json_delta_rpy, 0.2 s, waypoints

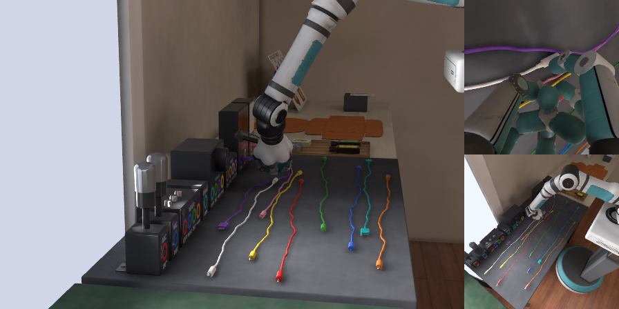R 614 45 36, 2 -59 -81, -94 -28 19, 22, tips 0 12 126, 25 -8 146, 16 22 146, 14 -10 105, 22 8 81. Base. Camera 359 1984 519, 19 -96 -21, -98 -19 0

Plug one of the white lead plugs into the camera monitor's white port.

{"arm": {"position": {"x": 5.0, "y": -4.4, "z": -15.7}, "rotation": {"roll": 5.5, "pitch": 0.1, "yaw": 0.0}, "grip": 0.22, "thumb": {"thumb_x": 0.0, "thumb_y": 15.2, "thumb_z": -25.3}, "index": {"index_x": 0.2, "index_y": 0.1, "index_z": 0.0}, "middle": {"middle_x": 0.1, "middle_y": -0.3, "middle_z": -0.4}, "ring": {"ring_x": -1.8, "ring_y": -6.8, "ring_z": -11.2}, "little": {"little_x": -1.7, "little_y": -2.0, "little_z": 12.3}}, "base": {"forward": -0.1, "left": 0.0, "turn_left": 0.0}}
